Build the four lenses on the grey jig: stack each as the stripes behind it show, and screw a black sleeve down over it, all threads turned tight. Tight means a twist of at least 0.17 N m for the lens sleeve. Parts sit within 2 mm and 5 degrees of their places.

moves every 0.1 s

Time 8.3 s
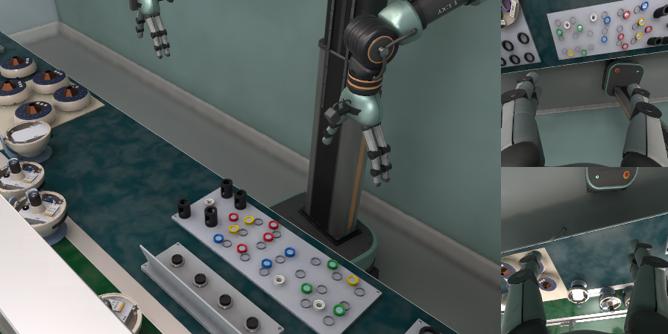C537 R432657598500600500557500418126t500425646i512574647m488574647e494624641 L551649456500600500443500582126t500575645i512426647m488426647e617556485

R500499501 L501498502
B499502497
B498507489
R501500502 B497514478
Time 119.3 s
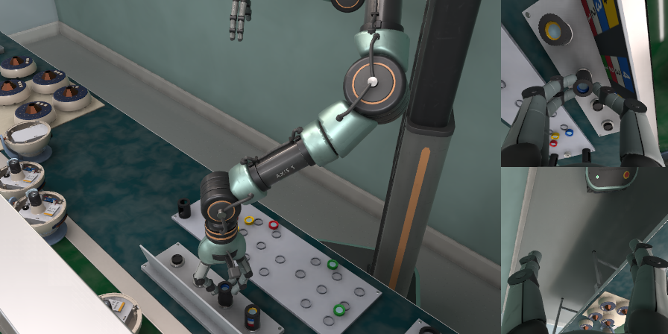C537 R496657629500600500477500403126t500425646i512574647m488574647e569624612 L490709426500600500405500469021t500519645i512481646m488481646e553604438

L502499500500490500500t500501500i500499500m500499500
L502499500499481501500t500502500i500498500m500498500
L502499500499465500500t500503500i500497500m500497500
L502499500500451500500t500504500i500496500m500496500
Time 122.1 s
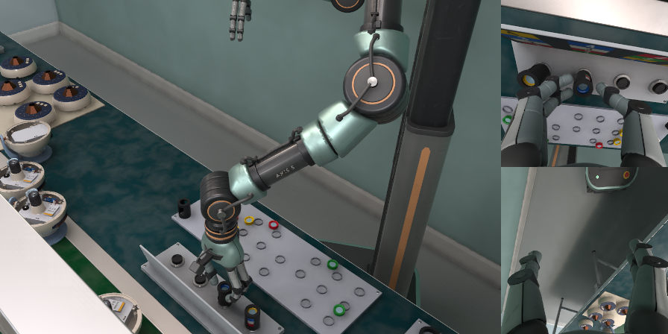C537 R495657629500600500477500403126t500425646i512574647m488574647e569624612 L490709426500600501416500554033t500526645i512475647m488475646e553604438

L501499500500450500500
L501498500500472500500
hold
L501499501499499500500
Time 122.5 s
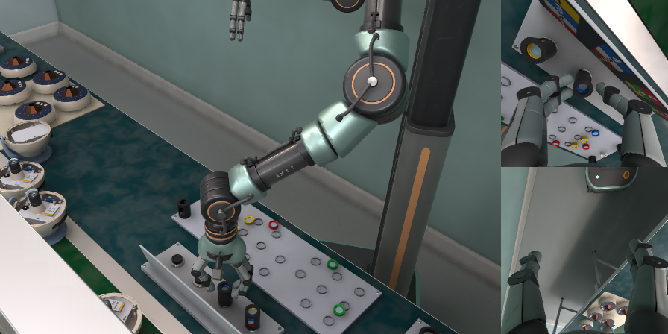C537 R496657629500600500477500403126t500425646i512574647m488574647e569624612 L490709426500600501401500511033t500526645i512475647m488475646e553604438

hold
hold
hold
L501498500500501500500t500495500i500505500m500505500
L501498500500504500500
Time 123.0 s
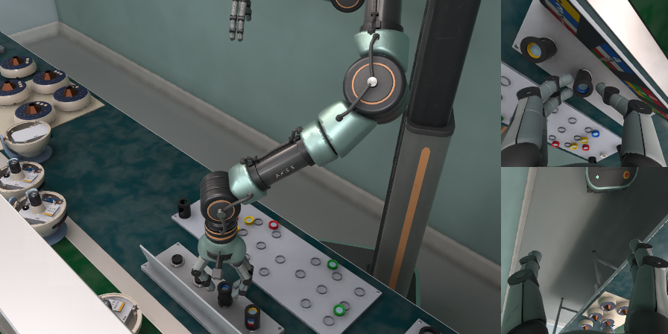C537 R496657629500600500477500403126t500425646i512574647m488574647e569624612 L490709426500600500401500511032t500525645i512476647m488476646e553604438

L501499501500513500500i500505500
L501499501500524501500i500502500m500501500
L501499501500540501500t500498499i500502499m500502499
L501499501500553500500t500495498i500504498m500504498
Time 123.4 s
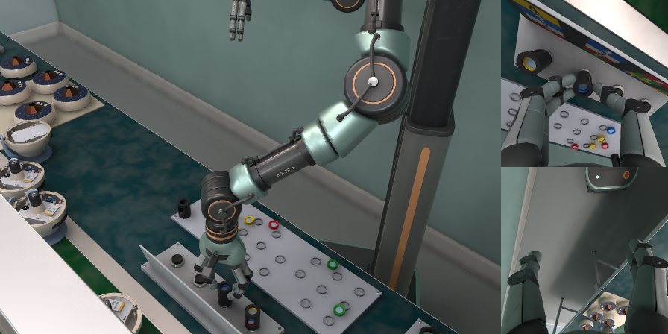C537 R496657629500600500477500403126t500425646i512574647m488574647e569624612 L490709426500600500410500544025t500521645i512479647m488479646e554604438

L501499502500559500500t500494498
L501499502500561500500t500494498i500504499m500505499
L502498501500561500500
L502498501500562500500
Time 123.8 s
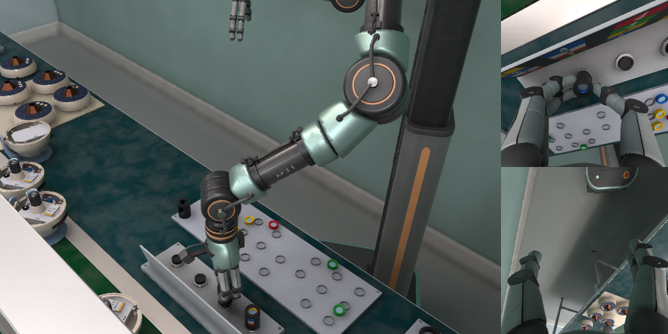C537 R495657629500600500477500403126t500425646i512574647m488574647e569624612 L490709426500600500473500596023t500520645i512480646m488480646e554604438

L502498501500561500500i500504499
L502499501500561500500
L502499501500560500500
L502498500500561500500
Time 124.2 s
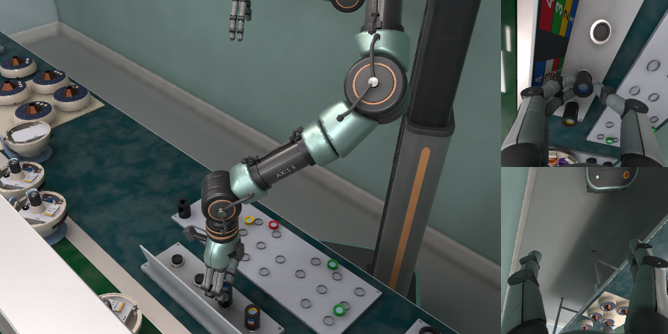C537 R495657629500600500477500403126t500425646i512574647m488574647e569624612 L490709427500600500556500583023t500520645i512480646m488480646e554604438

L502498500500562500500
L502499500500561500500t500494498i500505499
L502499500500560500500i500504499
L502498500500562500500t500495499
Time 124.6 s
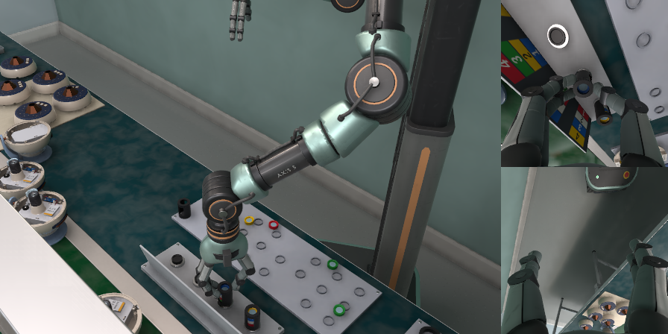C537 R495657629500600500477500403126t500425646i512574647m488574647e569624612 L491709426500600500599500511022t500520645i512480646m488480646e554604438

L501498500500562500500
L501499499500561500500
L501499499500561500500
L501498500500560500500
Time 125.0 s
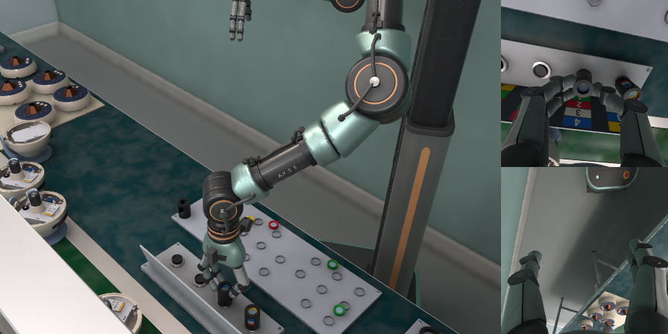C537 R495657629500600500477500403126t500425646i512574647m488574647e569624612 L491709426500600500572500431023t500520645i512480646m488480646e554604438

L500499500500561500500
L500499500500561500500
L500499500500562500500
L500498500500561500500
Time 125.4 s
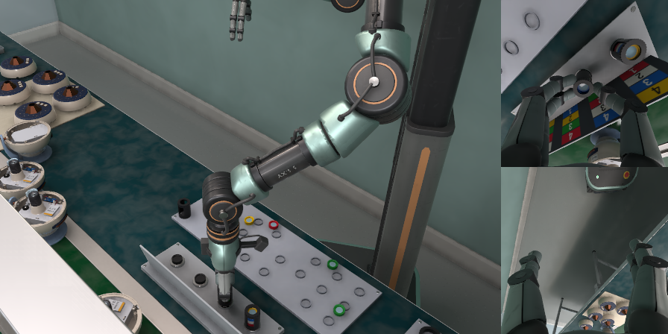C537 R496657629500600500477500403126t500425646i512574647m488574647e569624612 L490709426500600500494500400023t500520645i512480646m488480646e554604438

L500499500500561500500
L500499501500561500500
L500499501500562500500
L500498501500558500500
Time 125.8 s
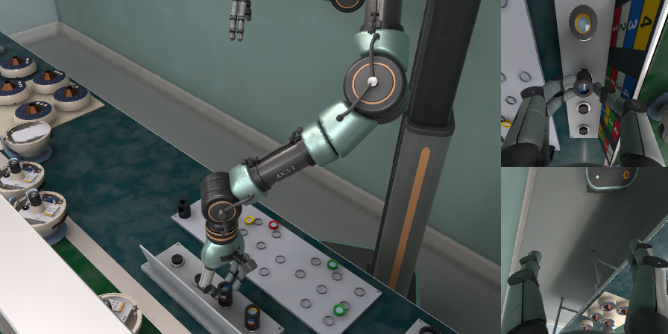C537 R496657629500600500477500403126t500425646i512574647m488574647e569624612 L490709426500600500419500441023t500520645i512480646m488480646e553604438

L500499501500536501500
L501499501500514501500
hold
hold
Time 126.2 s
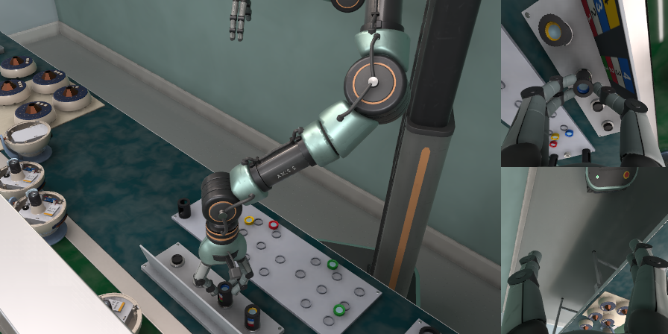C537 R496657629500600500477500403126t500425646i512574647m488574647e569624612 L490709426499600500405500469023t500520645i512480646m488480646e554604438

L501499500500499500500t500496498i500503499m500503499
L501498500500497500500t500499500i500501500m500501500
L501498500500490500500t500501500i500499500m500499500
L501499500500481500500t500502500i500498500m500498500
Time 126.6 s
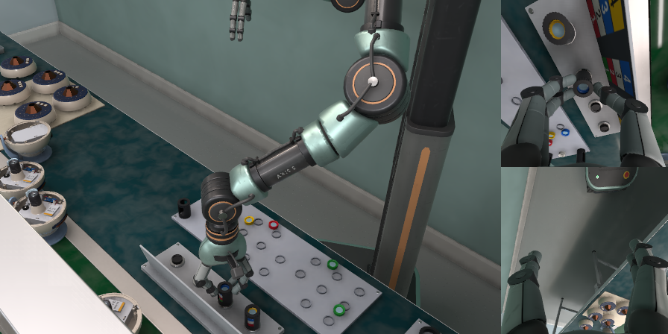C537 R495657629500600500477500403126t500425646i512574647m488574647e569624612 L490709426500600500408500460025t500521645i512480646m488479647e553604438

L501499500500465500500t500503500i500496500m500497500
L502499501500451500500t500504500m500497500
L502499501499443500500t500503500
L502499500500442500500t500502500
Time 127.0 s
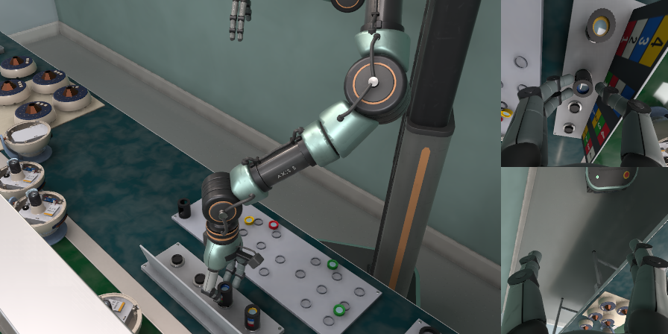C537 R495657629500600500477500403126t500425646i512574647m488574647e569624612 L490709426500600500455500411031t500525645i512476646m488476647e554604438

L502498501500441500500t500501500i500499500
L503498500500442500500t500501500
L502499501500442500500
L502499501500442500500
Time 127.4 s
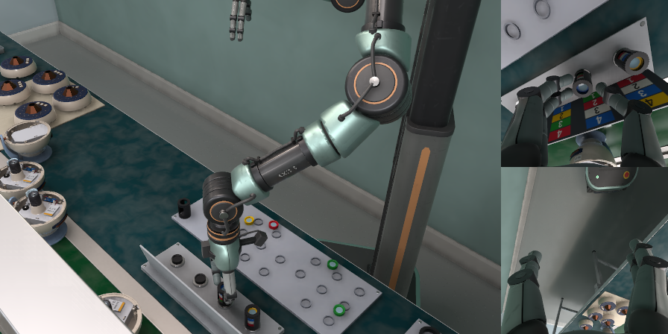C537 R496657629500600500477500403126t500425646i512574647m488574647e569624612 L491709426500600500535500406033t500526645i512476646m488475647e554604438

L501499502500441500500
L501498502500441500500
L501498502500442500500
L501499502500441500500
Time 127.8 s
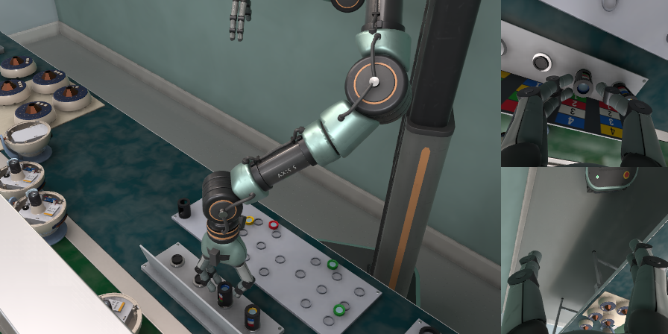C537 R495657629500600500477500403126t500425646i512574647m488574647e569624612 L491709426500600500593499464033t500526645i512476646m488475647e554604438

L501499502500442500500
L501499502500440500500
L500498501500439500500
L500499501500438500500
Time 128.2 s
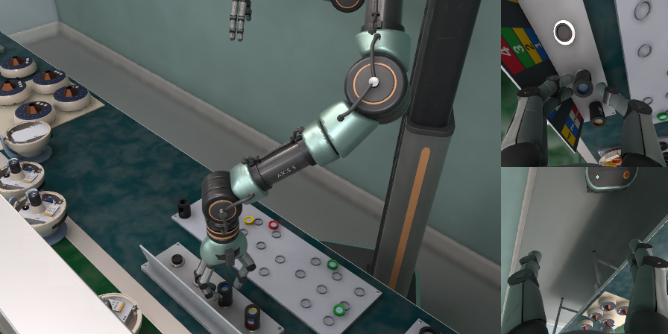C537 R496657629500600500477500403126t500425646i512574647m488574647e569624612 L490709426501600500588499547033t500526645i512475646m488475647e554604438

L500499501500438500500
L500499501499438500500
L500499501499438500500
L500499501500439500500
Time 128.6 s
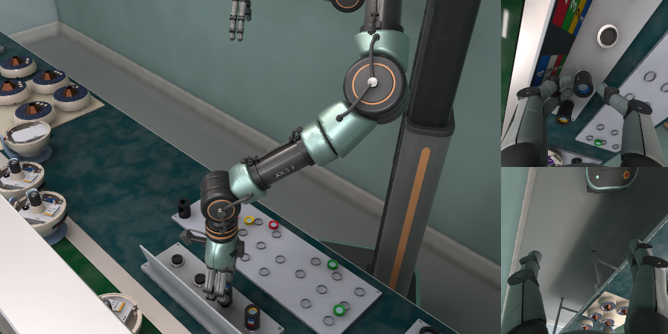C537 R495657629500600500477500403126t500425646i512574647m488574647e569624612 L490709427501600500521500598033t500526645i512475646m488475647e553604438

L501499500500438500500
L500498499500438500500
L500498500500438500500
L500499500499438500500
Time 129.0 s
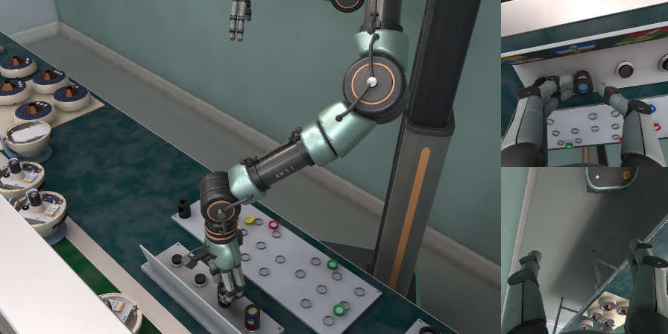C537 R495657629500600500477500403126t500425646i512574647m488574647e569624612 L490709426500600501437500578033t500526645i512475647m488475647e553604438

L501499500499440500500
L501499500500440500500
L501498499500450501500
L501498500500471500500
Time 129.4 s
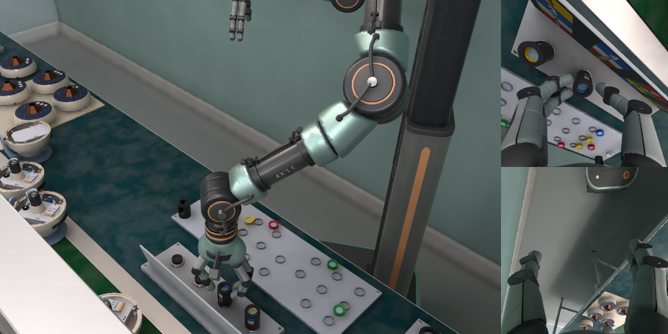C537 R495657629500600500477500403126t500425646i512574647m488574647e569624612 L490709426500600500401499513033t500526645i512475646m488475647e553604438

hold
L501499501
hold
Lt500495500i500505500m500505500
L501499500500502501500
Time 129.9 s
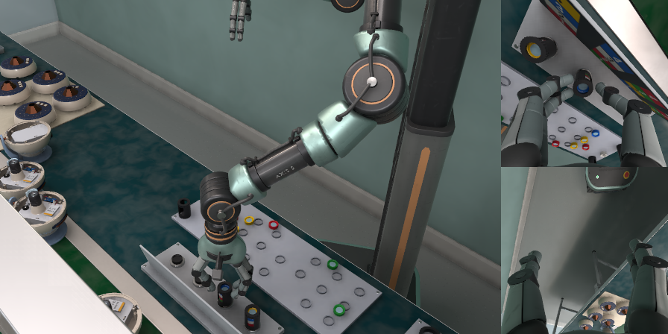C537 R495657629500600500477500403126t500425646i512574647m488574647e569624612 L490709426500600501401500511029t500524645i512477647m488477647e553604438

L501499500500507501500m500505500
L501499501499517500500t500499500i500501500m500501500
L501498501499531500500t500497499i500502499m500503499
L501499502500546500500t500496499i500503499m500503499
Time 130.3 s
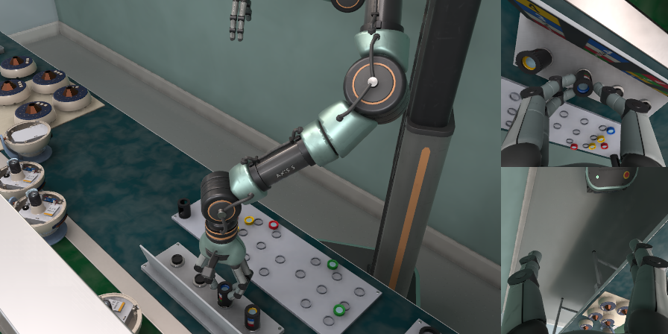C537 R496657629500600500477500403126t500425646i512574647m488574647e569624612 L490709426500600500409500542025t500521645i512479646m488479647e553604438

L501499501500556500500
L501499501500559500500t500497499
L501498501500561500500t500496499m500503499
L502499501500561500500t500495498i500504499m500504499
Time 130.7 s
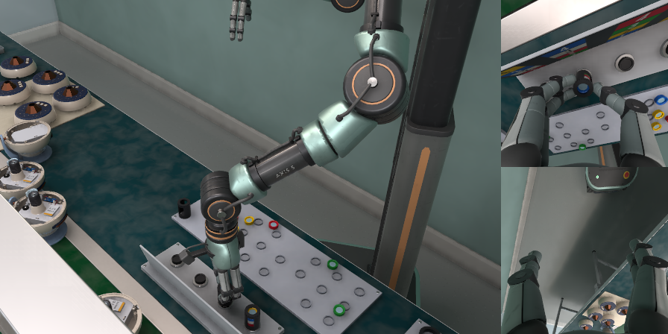C537 R496657629500600500477500403126t500425646i512574647m488574647e569624612 L490709426500600500471500596024t500521645i512480646m488480647e553604438

L502499501500561500500
L502499501500561500500t500494498i500505499m500506499
L502498501500560500500
L502498501500560500500
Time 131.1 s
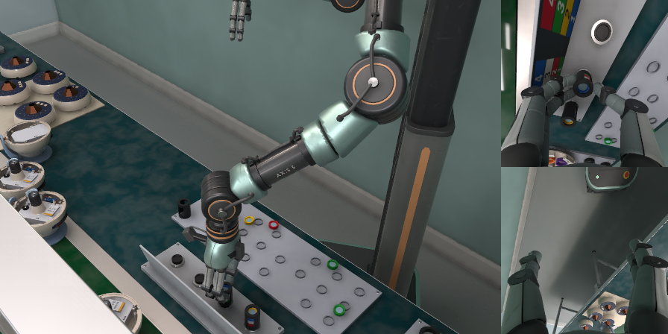C537 R495657629500600500477500403126t500425646i512574647m488574647e569624612 L490709427501600500555500584023t500520645i512480646m488480647e554604438

L502499500500562500500
L502499500501561500500
L502499500501561500500
L502499500500561500500
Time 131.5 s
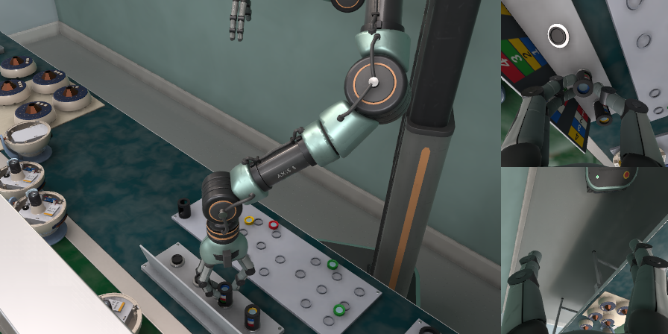C537 R495657629500600500477500403126t500425646i512574647m488574647e569624612 L491709426501600500599499513022t500520645i512480646m488480647e554604438

L501499500500560500500
L501498500500561500500
L501498500500561500500
L501499500500561500500
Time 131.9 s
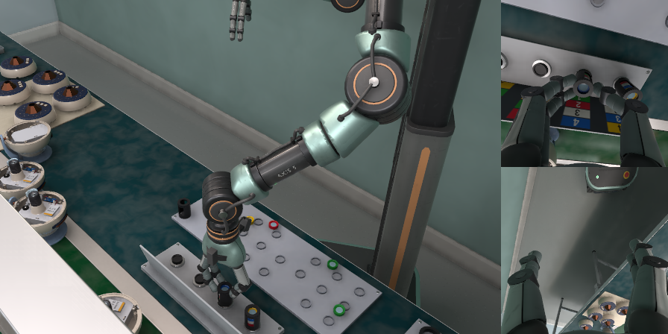C537 R495657629500600500477500403126t500425646i512574647m488574647e569624612 L491709426500600500574500432022t500520645i512480646m488480647e554604438

L501499500500562500500
L501499500500560500500t500493498i500505498m500506498
L500499500500561500500t500494498m500505498
L500499500500561500500i500504499
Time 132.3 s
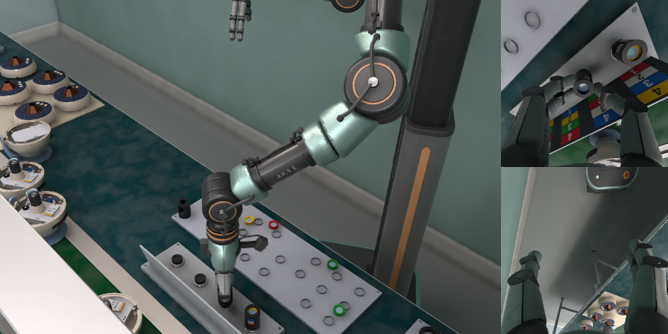C537 R496657629500600500477500403126t500425646i512574647m488574647e569624612 L490709426500600500496500400022t500520645i512481646m488481647e554604438

L500498500500561500500i500505499
L500498500500562500500i500504499
L500499500500561500500
L500499501500561501500
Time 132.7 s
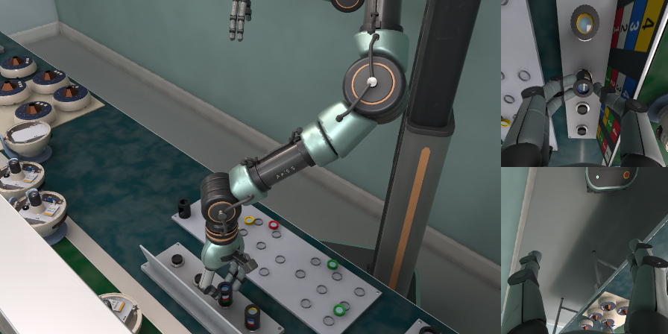C537 R496657629500600500477500403126t500425646i512574647m488574647e569624612 L490709426500600500422500438022t500520645i512480646m488480647e553604438

L500498501500550501500
L501498501500528500500
L501499500500509500500
hold
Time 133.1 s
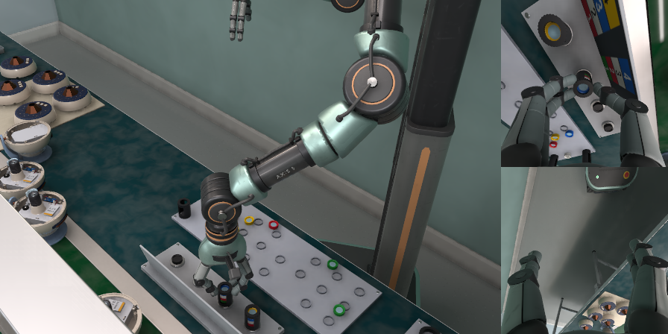C537 R495657629500600500477500403126t500425646i512574647m488574647e569624612 L490709426500600500405500470022t500520645i512480646m488480646e553604438

hold
L501498501500499500500t500497499i500503499m500503499
L501499500500496500500t500499500i500501500m500501500
L501499500500490500500t500501500i500499500m500499500
L501498500500481500500t500503500i500497500m500497500
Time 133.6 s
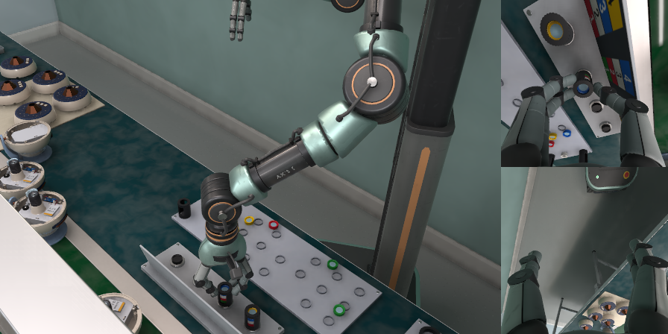C537 R495657629500600500477500403126t500425646i512574647m488574647e569624612 L490709426500600500407500463024t500521645i512480647m488479647e553604438

L501498500500465500500t500504500i500496500m500496500
L502499501500451500500
L502499501500443500500i500497500
L502499501500442500500t500501500
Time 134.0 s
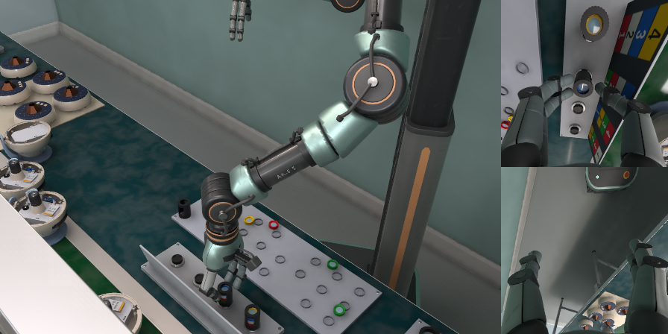C537 R495657629500600500477500403126t500425646i512574647m488574647e569624612 L490709426500600500446500416031t500524645i512476647m488476647e553604438

L502499500499442500500t500501500
L503499501499442500500
L502499501500442500500t500501500
L502499501500441500500
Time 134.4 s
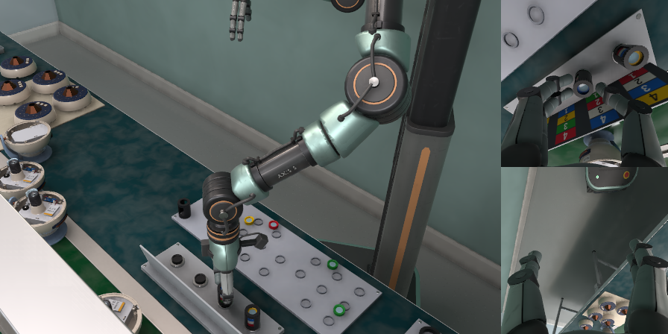C537 R495657629500600500477500403126t500425646i512574647m488574647e569624612 L491709426500600500526500403033t500525645i512475647m488475647e554604438

L501498501500441500500
L502498502500441500500
L501499502500441500500
L501499502500442500500
